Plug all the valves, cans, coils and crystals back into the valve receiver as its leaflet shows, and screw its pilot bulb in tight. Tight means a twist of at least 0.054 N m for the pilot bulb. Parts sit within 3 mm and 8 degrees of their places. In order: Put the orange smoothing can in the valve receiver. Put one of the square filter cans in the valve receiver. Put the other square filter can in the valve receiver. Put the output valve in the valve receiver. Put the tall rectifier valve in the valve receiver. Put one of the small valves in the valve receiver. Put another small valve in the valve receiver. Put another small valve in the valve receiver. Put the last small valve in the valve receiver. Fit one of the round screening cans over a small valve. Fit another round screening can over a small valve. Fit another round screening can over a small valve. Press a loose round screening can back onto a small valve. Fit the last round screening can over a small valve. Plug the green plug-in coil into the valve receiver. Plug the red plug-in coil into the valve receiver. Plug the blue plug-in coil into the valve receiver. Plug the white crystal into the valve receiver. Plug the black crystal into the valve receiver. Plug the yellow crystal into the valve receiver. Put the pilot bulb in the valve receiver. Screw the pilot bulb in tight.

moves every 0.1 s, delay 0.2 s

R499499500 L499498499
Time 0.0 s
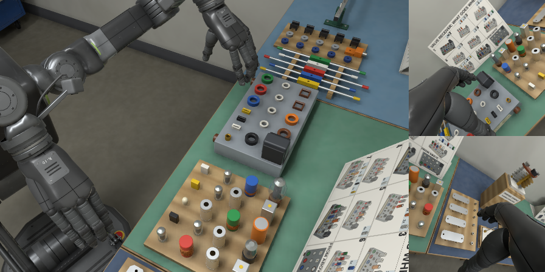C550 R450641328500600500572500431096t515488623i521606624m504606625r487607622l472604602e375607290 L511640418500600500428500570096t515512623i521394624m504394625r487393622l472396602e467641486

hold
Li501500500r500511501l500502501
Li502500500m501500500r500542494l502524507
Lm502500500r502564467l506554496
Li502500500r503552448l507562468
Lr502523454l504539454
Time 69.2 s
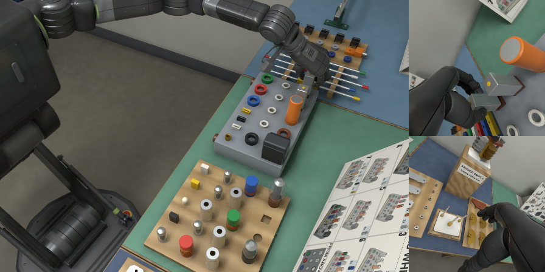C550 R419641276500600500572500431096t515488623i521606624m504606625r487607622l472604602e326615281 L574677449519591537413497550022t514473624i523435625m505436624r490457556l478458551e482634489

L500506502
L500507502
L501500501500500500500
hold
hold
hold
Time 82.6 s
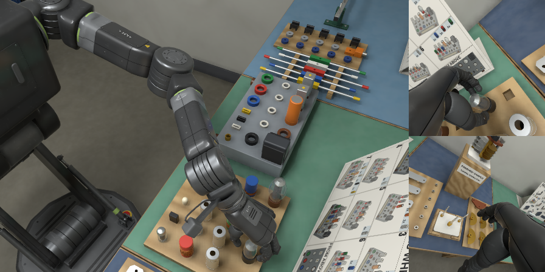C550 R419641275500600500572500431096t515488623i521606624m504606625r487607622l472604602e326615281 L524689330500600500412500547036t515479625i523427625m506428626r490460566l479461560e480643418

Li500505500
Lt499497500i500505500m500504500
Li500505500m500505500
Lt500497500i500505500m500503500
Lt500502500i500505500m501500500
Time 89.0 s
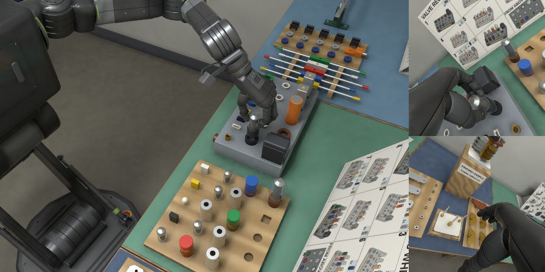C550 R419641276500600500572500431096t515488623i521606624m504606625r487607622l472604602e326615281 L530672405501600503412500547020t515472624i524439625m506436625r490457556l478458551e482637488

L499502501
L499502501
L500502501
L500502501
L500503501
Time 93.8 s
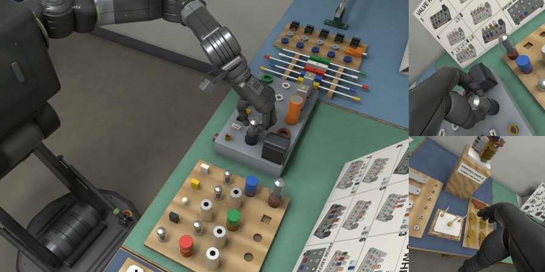C550 R419641276500600500572500431096t515488623i521606624m504606625r487607622l472604602e326615281 L530676405501600503412500547022t515474624i524439625m507435626r490457556l478458551e481639488

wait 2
Lt500491498i500502499m500507497
Lt501500500i500501500m500501500
Lt500501500i500499500m500499500
Lt500501500i500498500m500498500
Lt500502500i500497500
Lt500503500i500497500m500498500
Lt500508500i500489500m500491500r500502504l500501503
Lt500510500i500486500m500488500r500501503
Lt500507500r500502507l501502506
Lr500501504
Lt500501500r500500504l500500503
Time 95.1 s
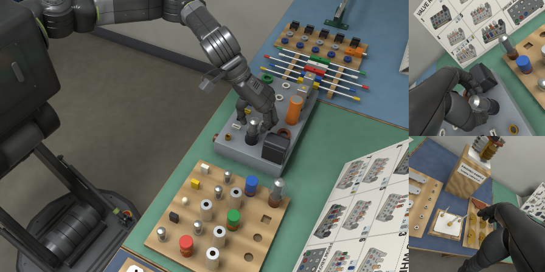C550 R419641276500600500572500431096t515488623i521606624m504606625r487607622l472604602e326615281 L530676405501600503412500547043t515483624i524425625m507424626r490458559l478459553e481639488

Lr500500502l500500502
Lr500500502l500500502
hold
L500497501r500500502
L500493501r500501501
L500488501r500501501
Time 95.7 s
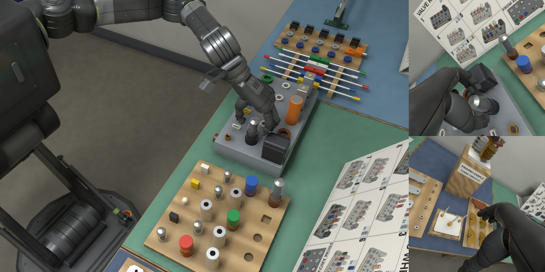C550 R419641276500600500572500431096t515488623i521606624m504606625r487607622l472604602e326615281 L530676405501600503412500547048t515485624i524422625m507421626r490459565l479460559e481639488

L500485500
L499482500
L499480500
L499479500
L499481500
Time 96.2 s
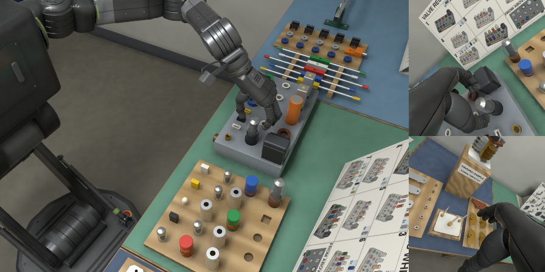C550 R419641276500600500572500431096t515488623i521606624m504606625r487607622l472604602e326615281 L530668405501600503412500547048t515485624i524422625m507421626r490460566l479460559e482637488

L499486500
L499492500
hold
hold
L502499494t500503500i500497500m500498499
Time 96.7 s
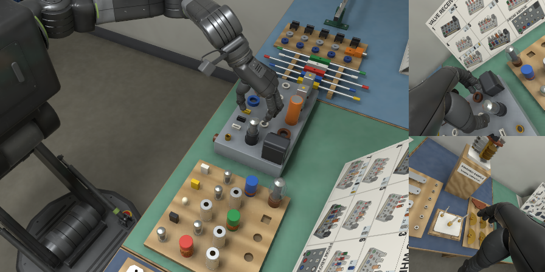C550 R419641276500600500572500431096t515488623i521606624m504606625r487607622l472604602e326615281 L530663405501600503412500547048t515485624i524422625m507421626r490460566l479460559e482635487

L504499486t500507500i500493500m500494499
L506500477t500506500m500494500
L507500472499500500500
L509500468
L511500464499500500500
L511500460499500501500
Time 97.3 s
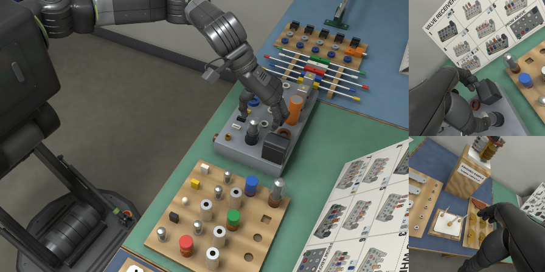C550 R419641276500600500572500431096t515488623i521606624m504606625r487607622l472604602e326615281 L533663396501600502412500547060t515491624i524415625m507415625r490460566l479460559e486636476

L511499458e507496458
L511498458499499500500e505494458
L511500460
L509506466
L508511474498500499500
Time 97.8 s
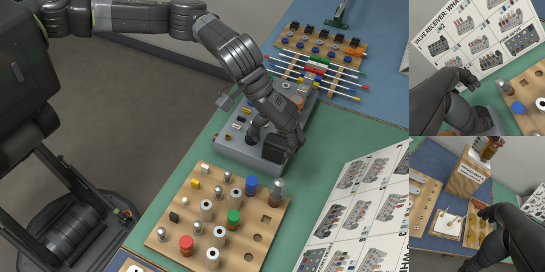C550 R419641276500600500572500431096t515488623i521606624m504606625r487607622l472604602e326615281 L539663376499600501412499547061t515491624i524415625m507415625r490460566l479460559e489635455

L505515483
L502517492
L500516498500500500500
L500513500
hold
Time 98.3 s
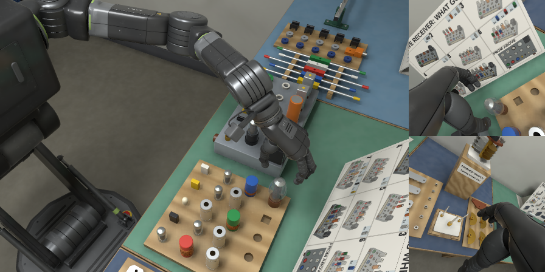C550 R419641275500600500572500431096t515488623i521606624m504606625r487607622l472604602e326615281 L542670365500600500412500547061t515491624i524415625m507415625r490460566l479460559e489638447

L499502501
hold
hold
hold
hold
hold
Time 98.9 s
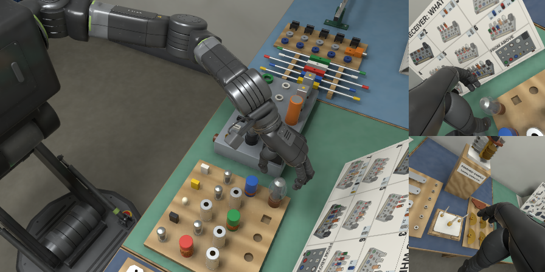C550 R419641275500600500572500431096t515488623i521606624m504606625r487607622l472604602e326615281 L542673365499600500412500547061t515491624i524415625m507415625r490460566l479460559e489639447

L500499502
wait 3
L499500502
L499502502
L500505501
L500505501
L500505500
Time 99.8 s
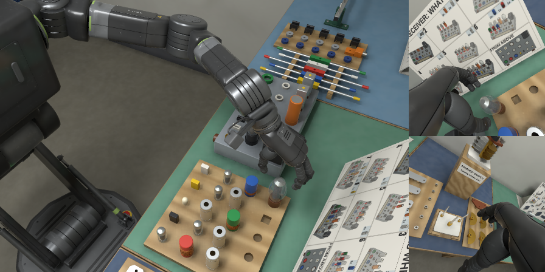C550 R419641276500600500572500431096t515488623i521606624m504606625r487607622l472604602e326615281 L542674365499600500412499547061t515491624i524415625m507415625r490460566l479460559e489639448

L499505501
L499506501
L499506501
L500505501
L500505501
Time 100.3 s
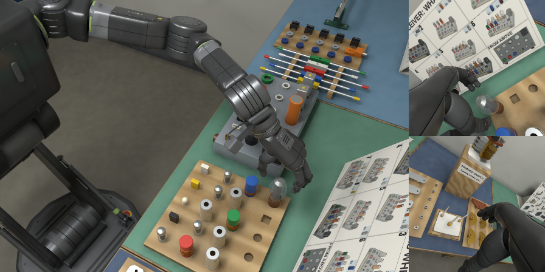C550 R419641276500600500572500431096t515488623i521606624m504606625r487607622l472604602e326615281 L542677365499600500412500547061t515491624i524415625m507415625r490460566l479460559e488641448

L500505501
L499505501
L499505501
L499505501
L500506501
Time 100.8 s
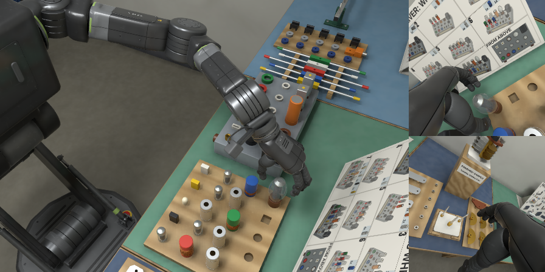C550 R419641275500600500572500431096t515488623i521606624m504606625r487607622l472604602e326615281 L542680365499600500412499547061t515491624i524415625m507415625r490460566l479460559e488642448

L500506501
L500506500
L500505501
L500505501
L500505501
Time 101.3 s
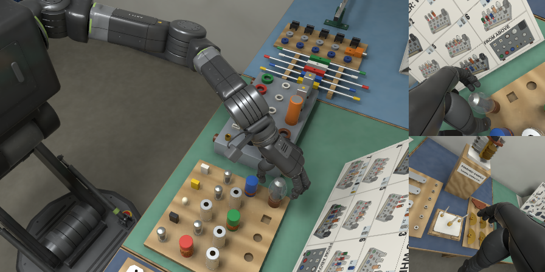C550 R419641275500600500572500431096t515488623i521606624m504606625r487607622l472604602e326615281 L542683365499600500412499547061t515491624i524415625m507415625r490460566l479460559e488644447

L500504501
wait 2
L499499501
hold
Lt500496500i500503500m500502500
Lt500493500i500505500m500505500
Li500505500
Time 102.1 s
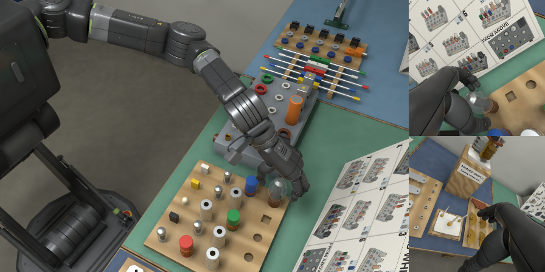C550 R419641275500600500572500431096t515488623i521606624m504606625r487607622l472604602e326615281 L542685365499600500412500547061t515491624i524415625m507415625r490460566l479460559e487645447

Lt500495500i500505500m500505500
Lt500496500i500505500m500505500
Li500505500m500505500
Lt500497500i500505500m500505500
Lt500497500i500505500m500505500
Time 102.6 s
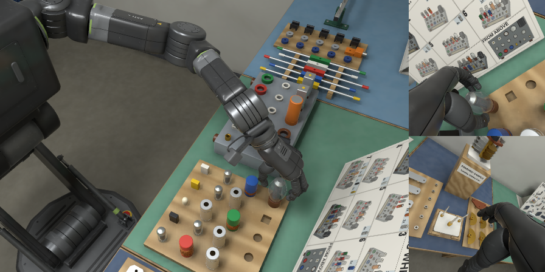C550 R419641275500600500572500431096t515488623i521606624m504606625r487607622l472604602e326615281 L542685365499600500412499547045t515483624i524423625m507423625r490460566l479460559e487645447

Lt500496500i500505500m500505500
Li500505500m500501500
Lt501500500i499500500m500501500
Lt501492498i499503499m499505498r500500499
Lt502483496i499507498m499509497r500500497l500500498
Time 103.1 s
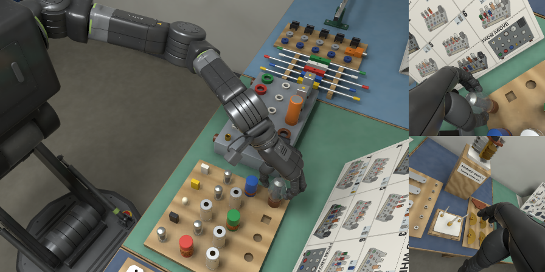C550 R419641275500600500572500431096t515488623i521606624m504606625r487607622l472604602e326615281 L542685365499600500412500547038t515481624i524429626m507427626r490460566l479460559e487645447

Lt502476494i499511497m499512496
Lt501478495r500500497l501500497
Lt501478495i499511498r500500497
L500497501l501499498
L500494501r500500497l500500498
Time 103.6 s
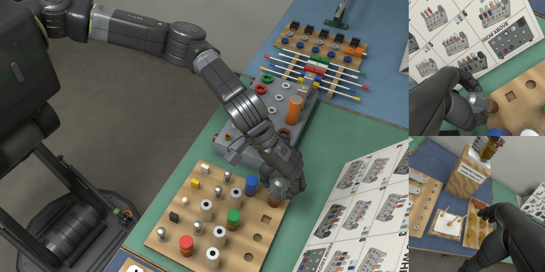C550 R419641275500600500572500431096t515488623i521606624m504606625r487607622l472604602e326615281 L542685365499600500412499547035t515479624i523429625m506428625r490460562l479460556e487645447

L499490501l500500498
L499486501m500512496r500499497l500500498e502491501
L500483501
L500479501r500499498l500499498
L500476501
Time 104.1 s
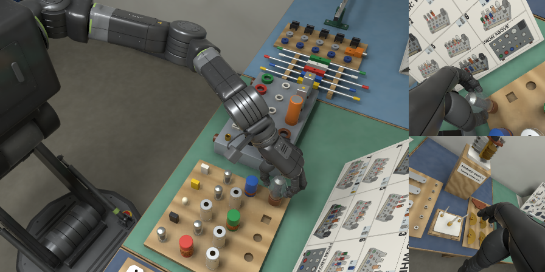C550 R419641275500600500572500431096t515488623i521606624m504606625r487607622l472604602e326615281 L542682365499600500412500547035t515479624i524430625m506428625r490459558l479460553e488642447

L500471501r499499499
L500469501
L499464501t501478494r499499499l500499499
L498461503
L499459508
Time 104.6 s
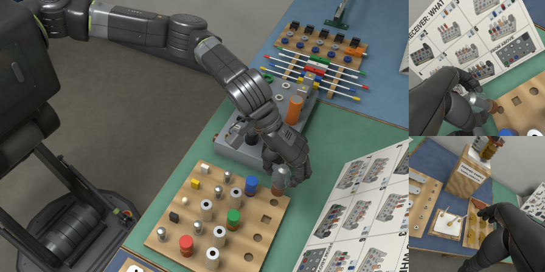C550 R419641275500600500572500431096t515488623i521606624m504606625r487607622l472604602e326615281 L542669365499600500412500547035t515479624i524430625m506428625r490458557l478459552e489636446

L502465518
L506477534e502490526
L509491546e501497537
L511496552e499501541
L512498551e497503539
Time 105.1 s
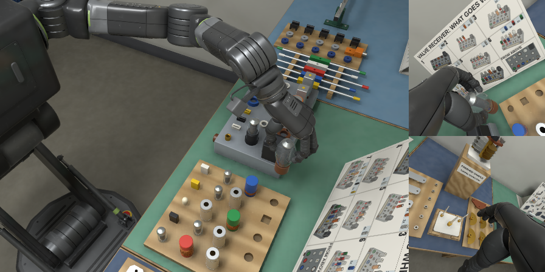C550 R419641275500600500572500431096t515488623i521606624m504606625r487607622l472604602e326615281 L543654373500600500412500547035t514479624i524430625m506428625r490458556l478458551e490630454

L512498549e496502537
L511499546e495501533
L509498543
L507500539
L506504534
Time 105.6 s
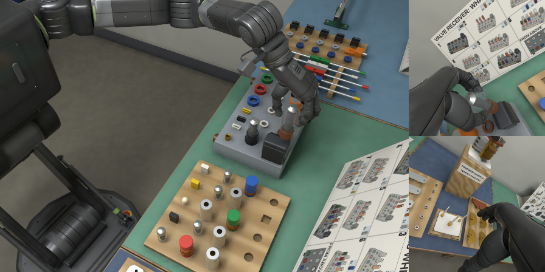C550 R419641276500600500572500431096t515488623i521606624m504606625r487607622l472604602e326615281 L549654397499600500412500547035t514479624i524430625m506428625r490458556l478458551e488631472

L505510526
L504516516
L502520507
L500520502
L499517500
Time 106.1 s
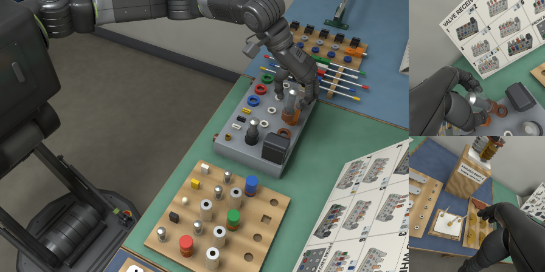C550 R419641276500600500572500431096t515488623i521606624m504606625r487607622l472604602e326615281 L552659410499600500412500547035t514479624i524430625m506428625r490458556l478458551e485634480

L499512500
L499508501
L499503501
hold
hold
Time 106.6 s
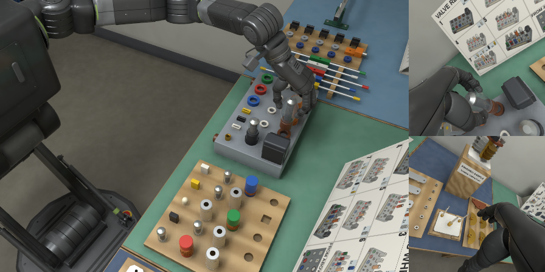C550 R419641276500600500572500431096t515488623i521606624m504606625r487607622l472604602e326615281 L552666410499600500412500547035t514479624i524430625m506428625r490458556l478458551e485637481

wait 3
L499498500
hold
hold
L499499500
hold
hold
L499501501
L499503501
L500505501
L500506500
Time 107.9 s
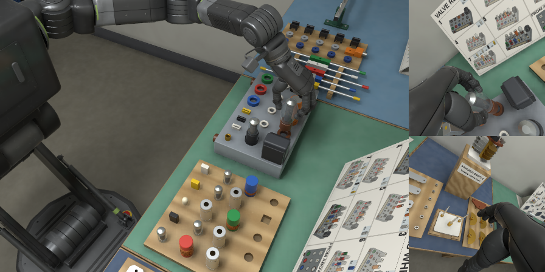C550 R419641276500600500572500431096t515488623i521606624m504606625r487607622l472604602e326615281 L552666409499600500412500547035t514479624i524430625m506428625r490458556l478458551e485637481

L499505500
L499503500
L499501501
L499501501
L499502501
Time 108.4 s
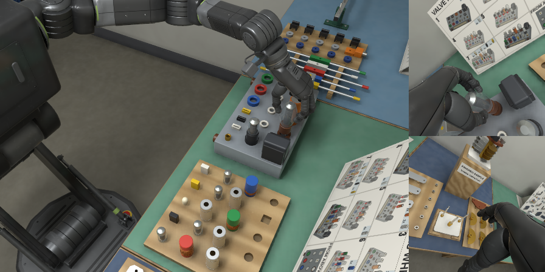C550 R419641276500600500572500431096t515488623i521606624m504606625r487607622l472604602e326615281 L552669409499600500412499547035t514479624i524430625m506428625r490458556l478458551e484638481

L500502501
L500502501
L499503501m500511497r500499500
L499503500
L499504501
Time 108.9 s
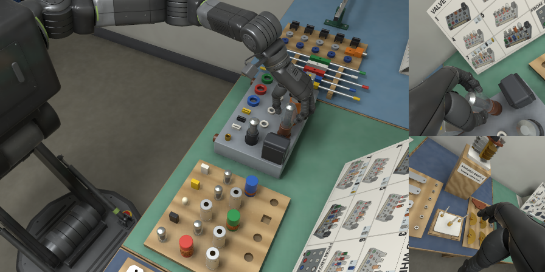C550 R419641276500600500572500431096t515488623i521606624m504606625r487607622l472604602e326615281 L552670409499600500412500547035t514478624i524430625m506428625r490458556l478458551e484638481

L499505501
L499505502
L500505501
L500506501
L500507500
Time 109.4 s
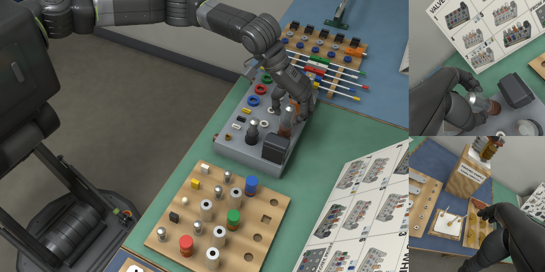C550 R419641276500600500572500431096t515488623i521606624m504606625r487607622l472604602e326615281 L552671409500600499412500547035t514478624i524430625m506428625r490457556l478458551e484639482

L499508501
L500509501
L500510502
L500511502
L501500501500500500500
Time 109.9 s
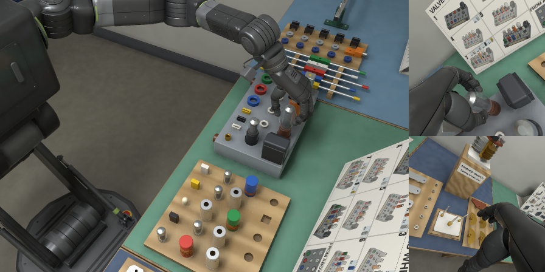C550 R419641276500600500572500431096t515488623i521606624m504606625r487607622l472604602e326615281 L552672409500600499412501547035t514478624i524430625m506428625r490457556l478458551e484639481

L501497501
L500497500500500500500
hold
hold
Lt502479495i498512497
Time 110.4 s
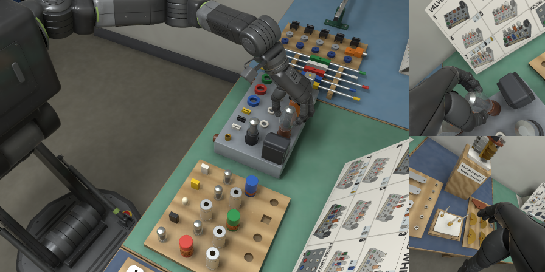C550 R419641276500600500572500431096t515488623i521606624m504606625r487607622l472604602e326615281 L552672409500600499412500547035t514478624i524430625m506428626r490457556l478458551e484639482

L499498501500500500500
hold
L499497501
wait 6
L499497501
hold
hold
Lt503480495i499510497m500510497
Lt501491499i499505499m500505499
Lt500501500i500499500m500499500
hold
Lt500501500i500498500m500498500
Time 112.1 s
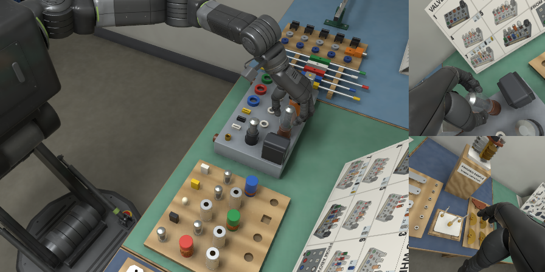C550 R419641276500600500572500431096t515488623i521606624m504606625r487607622l472604602e326615281 L552672409500600500412500547037t514480624i523429625m506428626r490457556l478458551e484639482

Lt500502500i500498500m500498500
Lt500504500i500496500m500496500
Lt500509500i500490500m500491500r500501502l501502502
Lt501509500i500489500m500491499r500502506l501503503
Lt501506500i500492500r500501504l500501504
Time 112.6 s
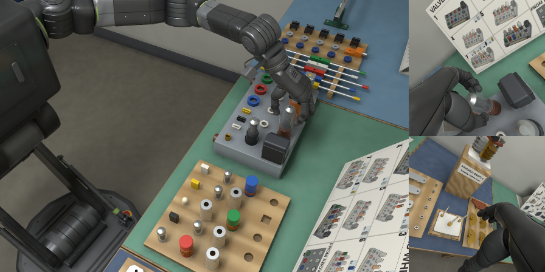C550 R419641276500600500572500431096t515488623i521606624m504606625r487607622l472604602e326615281 L552672409500600500412500547047t514485624i523424625m506422626r490457557l478459551e484639482

Lr500501503l500501503
Lm500499500r500500502
Ll500500502
Lr500500502l500500502
Lr500500502
L499496501r500500502l501500502
L499491501r500500502
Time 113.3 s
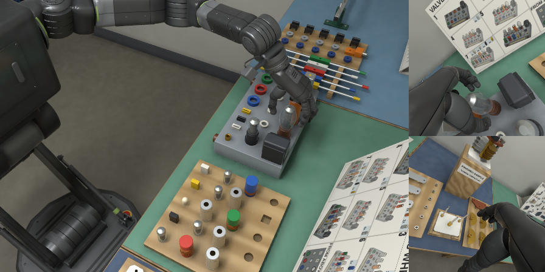C550 R419641276500600500572500431096t515488623i521606624m504606625r487607622l472604602e326615281 L552672409500600500412500547060t515491624i523416625m506415625r490459563l478461557e484639482

L499485501l501500502
L499480500
L499476500r500501501l500500501
L500472500
L499474500
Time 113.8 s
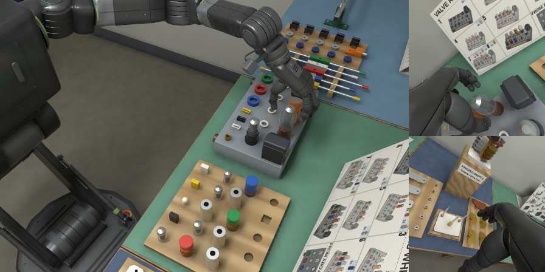C550 R419641276500600500572500431096t515488623i521606624m504606625r487607622l472604602e326615281 L552665409500600500412500547060t515491624i523416625m506415625r490459565l479461559e485637481

L499477500
L499485500
L499492501
hold
hold
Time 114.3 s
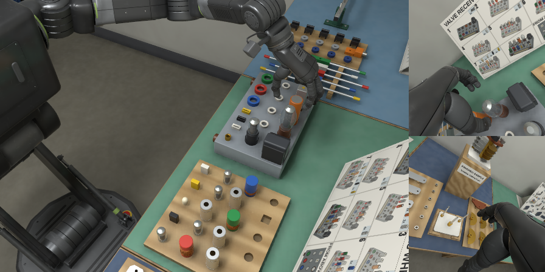C550 R419641276500600500572500431096t515488623i521606624m504606625r487607622l472604602e326615281 L552656409500600500412500547060t515491624i523416625m506415625r490460566l479461560e486634479

hold
L496500498500498500500t500496500i500504500m500504500
L491500494500495500500t500490500i500509500m500509500
L486501490500492500500t500488500i500512500m500512500
L483502489500490500500t500497500i500501500m500501500
L481503487500488500500t501491499i500504499m500504499r500500498l500500498
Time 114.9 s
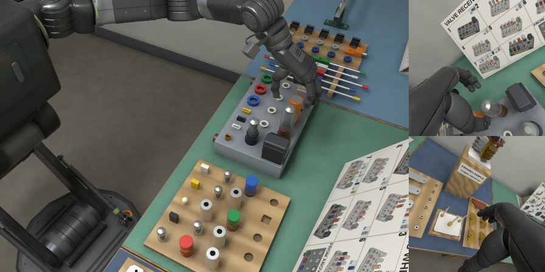C550 R419641276500600500572500431096t515488623i521606624m504606625r487607622l472604602e326615281 L550656408500600500410500543049t515485624i523422626m506421625r490460566l479461560e486634478

L479503486500487500500t500498500i500503500m500503500r500499500l501500500
L477503483500486500500t500497500r500500501l500500501e503499489
L475503482500485500500t500499500i500501500m500501500r500500501l500500501
L475503482501484500500t501488498i500505499m500505499r500500498l500500498
L475504482501484500500t500499500i500502500m500501500r500500499l500500499
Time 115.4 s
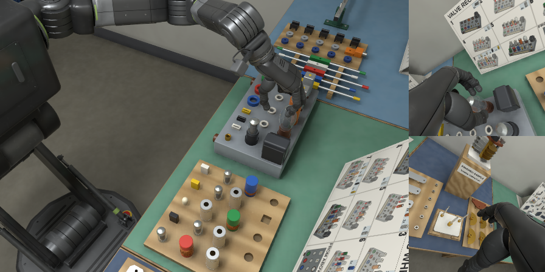C550 R419641276500600500572500431096t515488623i521606624m504606625r487607622l472604602e326615281 L540658400500600499403500523035t515478624i523428625m506428625r490460566l479461560e487634474

L475504482500484500500t500493499i500505499m500505499r500500498l500500499
L475503482500484500500t499506501i500498501m500498501r500500501l500500501
L475504482500484501500
L476503482500484501500
L478504484500484500500m500499500r500500501e503496474
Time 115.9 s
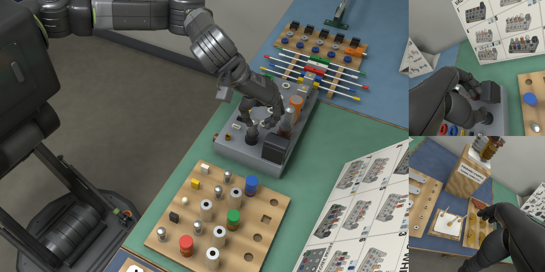C550 R419641276500600500572500431096t515488623i521606624m504606625r487607622l472604602e326615281 L528660391500600500400500495028t515473624i524431625m506430625r490460565l479461559e489636463

L480504486501484500500e502491476
L483503489501484500500e502489478
L485505490500485501500e501485481
L484517491500490501500e501487488
L483527490e500490492
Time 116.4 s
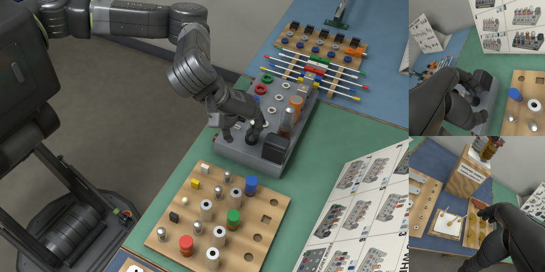C550 R419641275500600500572500431096t515488623i521606624m504606625r487607622l472604602e326615281 L518663383500600500405500469033t515477624i523429626m506429625r490460566l479461559e490633451

L487535493e500495496
L493533497e500495499
L498529500e500500501
L500524501e500506500
L501519502e500508500
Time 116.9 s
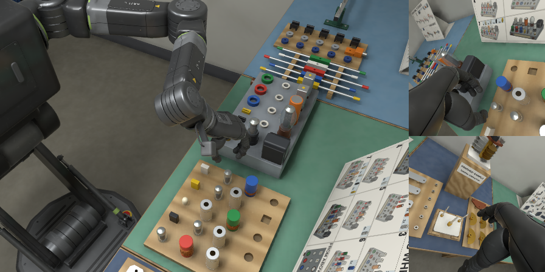C550 R419641275500600500572500431096t515488623i521606624m504606625r487607622l472604602e326615281 L513677379500600501407500463034t515477624i523429626m506429625r490460566l479461559e490630449

L501514502
L500506502
hold
hold
hold
